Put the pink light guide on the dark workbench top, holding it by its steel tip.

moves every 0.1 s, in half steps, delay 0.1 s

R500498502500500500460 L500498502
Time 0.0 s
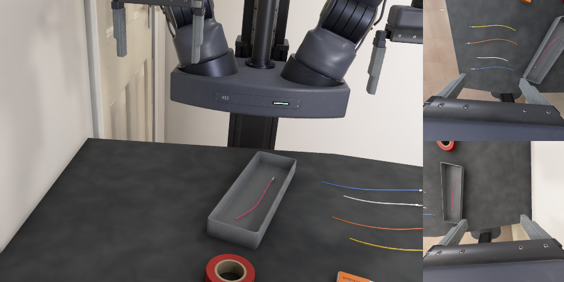C525 R481538411500600500401500512110e465454484 L581545402500600500401500512110e605455470

R506502502500502500460
R518510504500504500460
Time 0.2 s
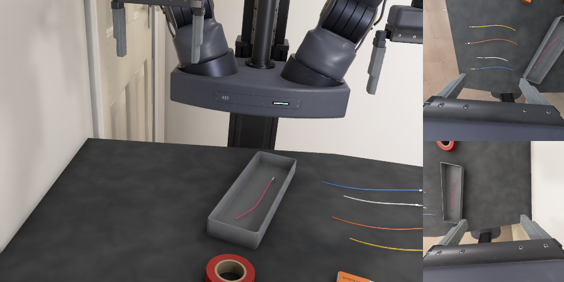C525 R481538411500600500401500513110e465454484 L581545402500600500401500512110e605455470

R538524505500508500500
R560538505500512500460
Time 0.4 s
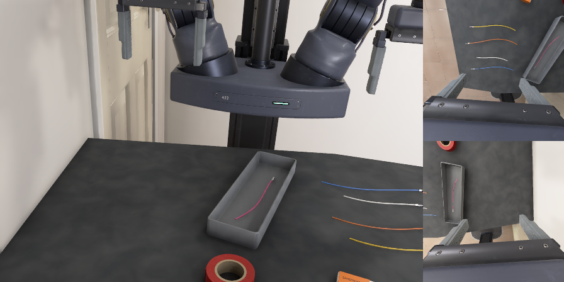C525 R483540412500600500401500514099e466455484 L581545402500600500401500512110e605455470

R578550507500516500460
R586554509500518500460
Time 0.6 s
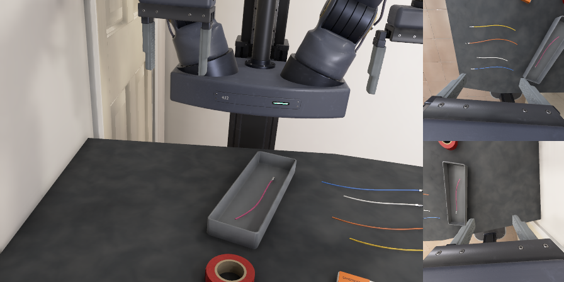C525 R490544412500600501402500519070e468455481 L581545402500600500401500512110e605455470

R592558509498520500460
R592558507498520500472
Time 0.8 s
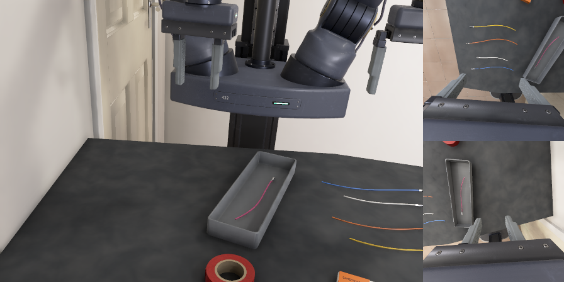C525 R499550412500600501403499526041e472456478 L582545402500600500401500512110e605455470

R594558507500520498500
R592558507500518498500
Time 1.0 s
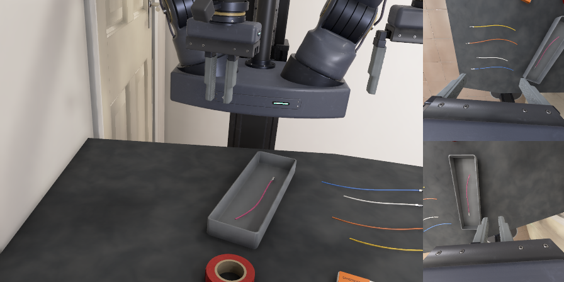C525 R509557413499600500406499533020e478457475 L582545402500600500401500512110e605455470

R586562507500518500500
R580566509500516500500
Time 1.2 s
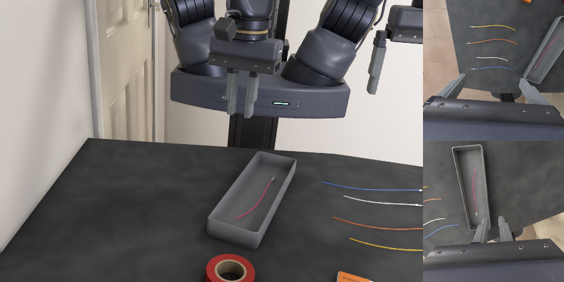C525 R518563413500600500408500539020e484460471 L582545402500600500401500512110e605455470

R570568507498512498500
R558570505498506498500
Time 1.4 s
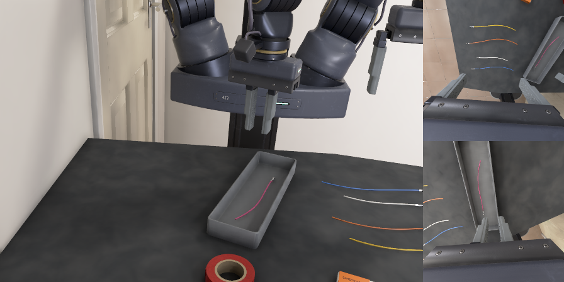C525 R526570414500600501410499544020e491463467 L582545402500600500401500512110e605455470

R542562505498504500500
R524544504500502500500
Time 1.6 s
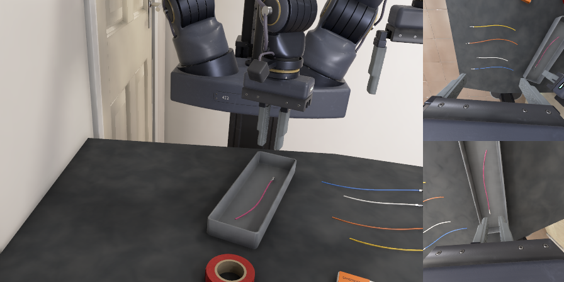C525 R532577414500600500411500546020e496467463 L582545402500600500401500512110e605455470

R512524502
R502508502
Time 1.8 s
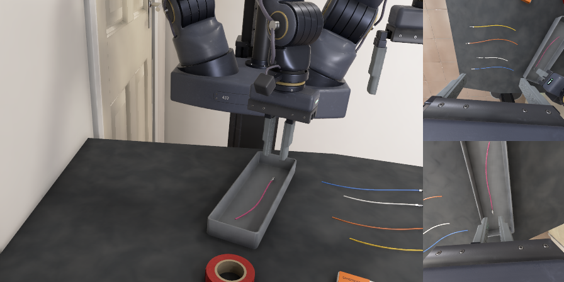C525 R534582414500600501411499546020e500469461 L582545402500600500401500512110e605455470

hold
R498498502
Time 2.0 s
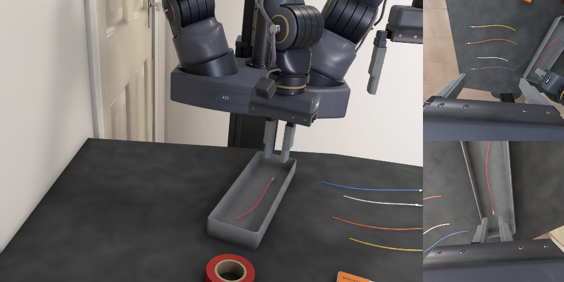C525 R535582414500600500411500546020e500470461 L582545402500600500401500512110e605455470

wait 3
R498498504
hold
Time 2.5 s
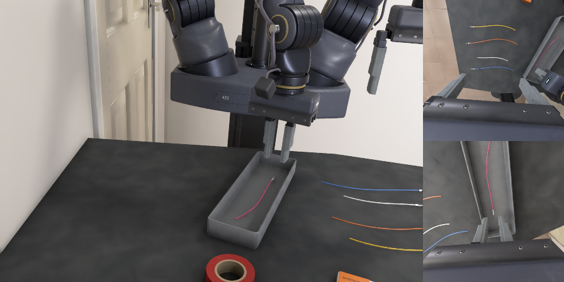C525 R535582414500600500411500546020e500470461 L582545402500600500401500512110e605455470

hold
R498500502
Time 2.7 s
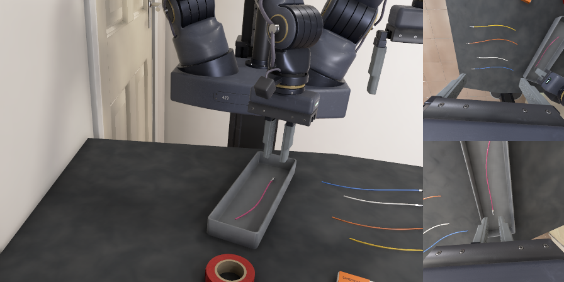C525 R534582415500600500411500546020e500470461 L582545402500600500401500512110e605455470

R498512500
R498526500
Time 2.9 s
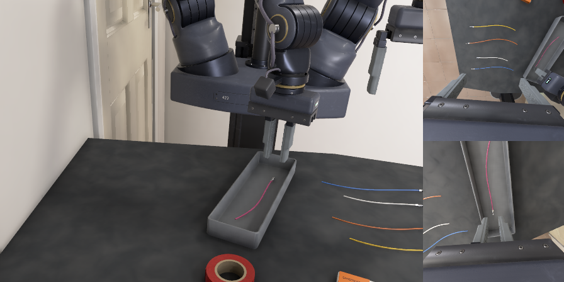C525 R534582414500600500411500546020e500470461 L582545402500600500401500512110e605455470

R500542500500498500500
R500550500
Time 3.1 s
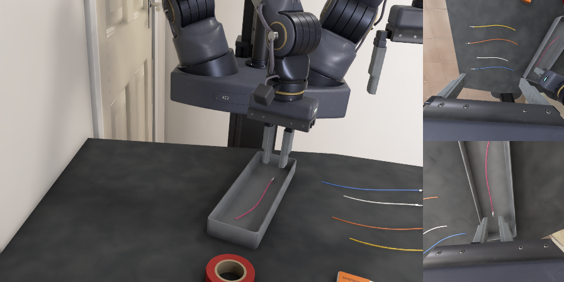C525 R534586414500600500411500546020e501472460 L582545402500600500401500512110e605455470

R498544500
R498528500
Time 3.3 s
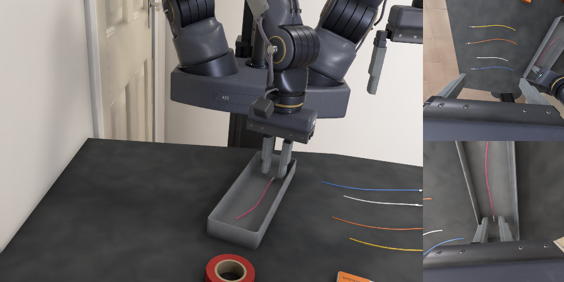C525 R535591414500600501411499545020e502475457 L582545402500600500401500512110e605455470

R498512502
hold
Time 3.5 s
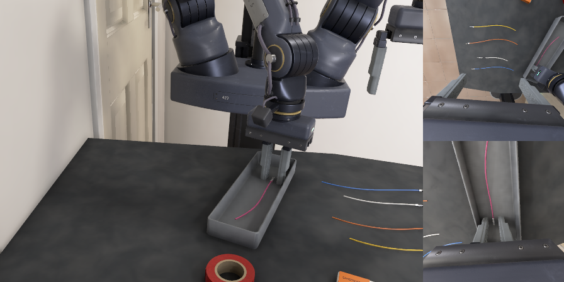C525 R534594414500600500411500545020e503476456 L582545402500600500401500512110e605455470

hold
R500502504500500500479
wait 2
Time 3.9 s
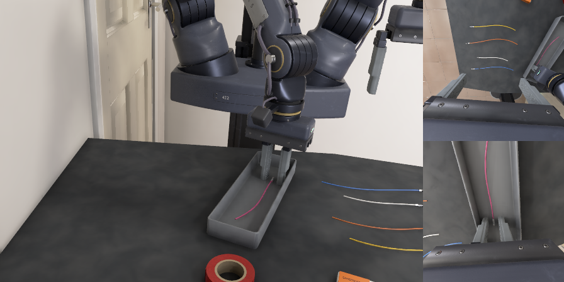C525 R534594414500600500411500546020e503477456 L582545402500600500401500512110e605455470

hold
hold
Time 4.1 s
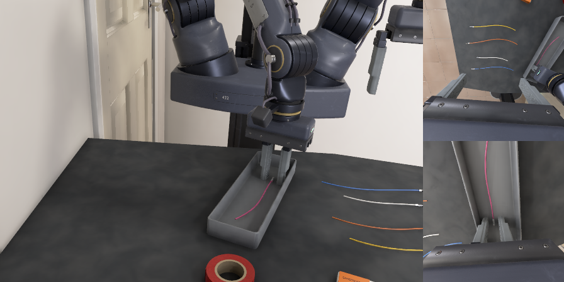C525 R534594414500600500411500545013e503477456 L582545402500600500401500512110e605455470

R498502502
hold
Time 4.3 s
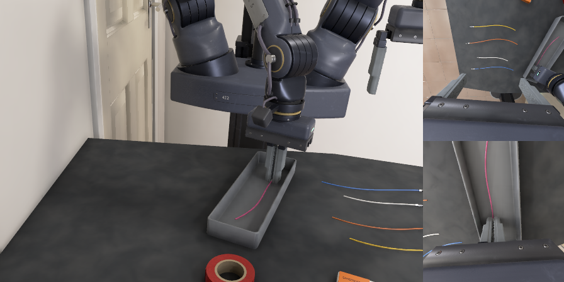C525 R535594414500600500411500545002e503476456 L582545402500600500401500512110e605455470

hold
R498488502
R498472502
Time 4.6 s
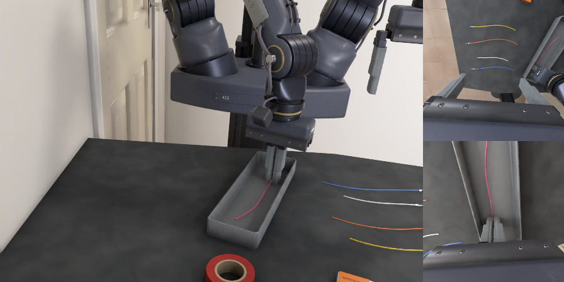C525 R535594414500600500411500545002e503477456 L582545402500600500401500512110e605455470

R500446502
R500432502
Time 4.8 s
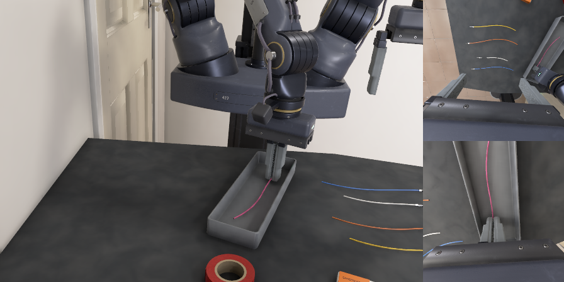C525 R534591414500600500411500546002e502475457 L582545402500600500401500512110e605455470

R500438502
R498458502
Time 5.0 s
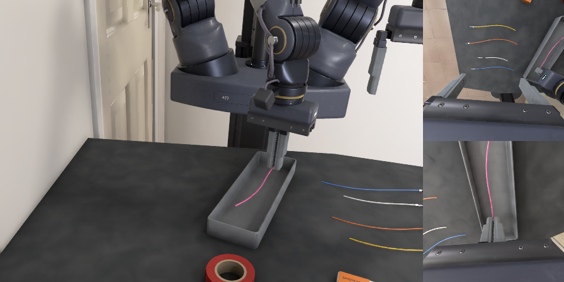C525 R535585414500600500411500546002e501471460 L582545402500600500401500512110e605455470

R498478502
hold
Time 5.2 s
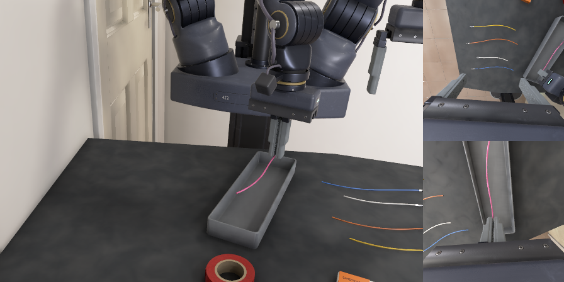C525 R535580414500600500411500545002e500469462 L582545402500600500401500512110e605455470

hold
hold
